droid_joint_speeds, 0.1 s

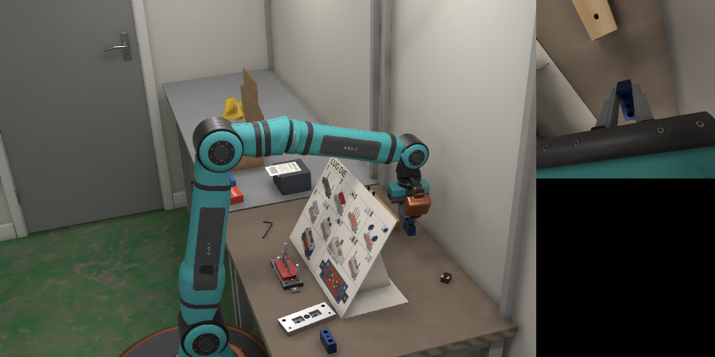R joints -14 6 101 0 74 96, 685 156 89, 0 0 -100, 99 14 0, 21. Base. Camera 360 -1512 1108, -4 89 -46, 100 1 -6

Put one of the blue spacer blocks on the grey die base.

[-0.02, -0.12, -0.28, 0.00, 0.40, -0.65, 1.00, 0.000, 0.000, 0.00]
